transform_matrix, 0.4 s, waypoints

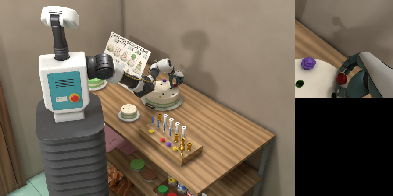R 454 -676 98, 1 -4 -100, 50 -87 4, 35, tips 15 22 124, 24 71 125, 6 72 125, -10 41 58, -22 41 53. Base. Camera -1570 -71 1443, 81 -17 -57, -20 -98 0
matrix: 0.867 0.497 0.008 0.454 0.497 -0.867 -0.039 -0.676 -0.012 0.038 -0.999 0.098; gripper: 0.035; thumb: 0.015 0.022 0.124; index: 0.024 0.071 0.125; middle: 0.006 0.072 0.125; ring: -0.010 0.041 0.058; little: -0.022 0.041 0.053
base: 0.000 0.000 0.000

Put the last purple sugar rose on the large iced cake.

matrix: 0.867 0.497 0.009 0.446 0.497 -0.867 -0.040 -0.662 -0.012 0.039 -0.999 0.129; gripper: 0.055; thumb: 0.015 0.012 0.124; index: 0.024 0.081 0.125; middle: 0.007 0.082 0.125; ring: -0.010 0.041 0.063; little: -0.021 0.039 0.058
